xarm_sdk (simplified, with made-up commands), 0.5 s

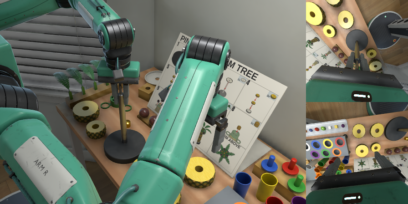R 407 -523 243, 0 0 -100, 0 100 0, 110. L 374 -258 205, 0 0 -100, -71 71 0, 18. Camera -1 -835 727, 52 60 -61, 76 -65 0
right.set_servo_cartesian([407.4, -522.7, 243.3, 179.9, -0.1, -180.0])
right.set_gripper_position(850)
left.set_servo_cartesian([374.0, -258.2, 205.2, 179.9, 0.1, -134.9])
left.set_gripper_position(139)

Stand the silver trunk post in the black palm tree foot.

right.set_servo_cartesian([407.2, -522.7, 243.2, 179.9, -0.1, -180.0])
left.set_servo_cartesian([373.6, -258.3, 202.5, 179.9, 0.1, -134.9])
left.set_gripper_position(63)
